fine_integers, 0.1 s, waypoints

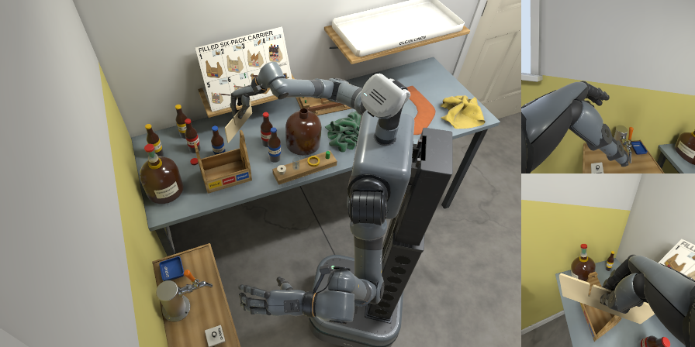R 601 -172 432, 12 39 -91, 96 -27 1, 0, tips 16 38 124, 24 53 125, 6 54 124, -14 43 56. L 311 515 475, 70 -46 -55, -69 -64 -34, 96, tips 17 13 122, 29 -106 123, 6 -107 125, -18 -107 121. Base. Camera 120 977 1565, 21 -60 -77, -96 -27 -6
60145,-17212,43161,-22723,-17191,-4973,0,1626,3763,12354,2400,5298,12477,560,5430,12408,-1355,4271,5610,31077,51513,47490,23695,-13006,14466,9600,1684,1264,12196,2906,-10595,12350,560,-10687,12460,-1799,-10704,12098,0,0,0

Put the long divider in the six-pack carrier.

60040,-17493,43135,-22721,-17204,-5033,0,1789,4875,11980,2302,4509,12174,560,5025,12204,-1342,4256,5627,31243,51335,47494,23701,-13019,14461,9600,1684,1261,12196,2905,-10594,12350,560,-10686,12460,-1799,-10705,12098,-2,0,358
